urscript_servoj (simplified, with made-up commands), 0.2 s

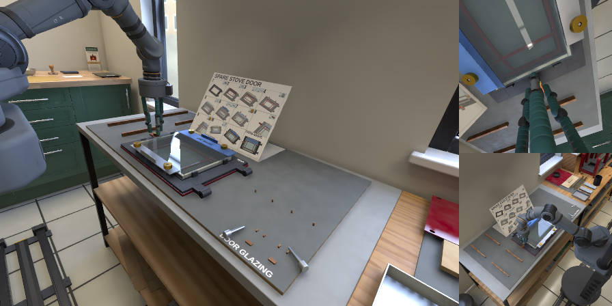R joints -63 45 52 82 -14 53 77, 551 277 63, 1 1 -100, -96 -29 -1, 34. Torso joints 788. Base. Camera 123 -526 385, 67 61 -43, 69 -72 7
servoj([-1.0962, 0.7824, 0.9035, 1.4395, -0.2380, 0.9221, 1.3383])
rq_move(186)
set_torso([0.788])
set_base([0.000, 0.000, 0.0000])

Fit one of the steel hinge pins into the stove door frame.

servoj([-1.1042, 0.8385, 0.8292, 1.5042, -0.2413, 0.9337, 1.3827])
set_base([0.000, 0.000, 0.0001])
